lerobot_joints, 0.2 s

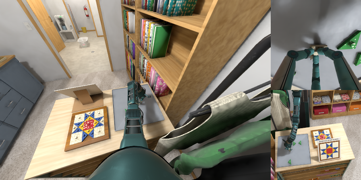R joints -1 46 52 -37 -83 -112, 642 -55 871, 0 0 -100, -39 92 0, 11, tips 0 -14 152, 12 7 152, -11 7 152. Torso joints 675. Base. Camera 110 -2 1571, 69 -1 -72, -2 -100 0
{"j1.pos": -1.0, "j2.pos": 46.4, "j3.pos": 51.7, "j4.pos": -36.7, "j5.pos": -82.7, "j6.pos": -112.3, "grip.pos": 7, "thumb_x.pos": 0.0, "thumb_y.pos": -14.4, "thumb_z.pos": 151.5, "index_x.pos": 11.8, "index_y.pos": 6.8, "index_z.pos": 152.0, "middle_x.pos": -11.4, "middle_y.pos": 6.6, "middle_z.pos": 151.9, "t1.pos": 675.1, "forward.pos": 0.0, "left.pos": 0.0, "turn_left.pos": 0.0}

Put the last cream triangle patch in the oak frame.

{"j1.pos": -1.2, "j2.pos": 46.0, "j3.pos": 55.7, "j4.pos": -36.5, "j5.pos": -85.4, "j6.pos": -114.4, "grip.pos": 0, "thumb_x.pos": 0.0, "thumb_y.pos": -4.8, "thumb_z.pos": 146.8, "index_x.pos": -1.9, "index_y.pos": -1.0, "index_z.pos": 143.4, "middle_x.pos": 2.2, "middle_y.pos": -1.2, "middle_z.pos": 143.3, "t1.pos": 675.1, "forward.pos": 0.1, "left.pos": 0.0, "turn_left.pos": 0.0}
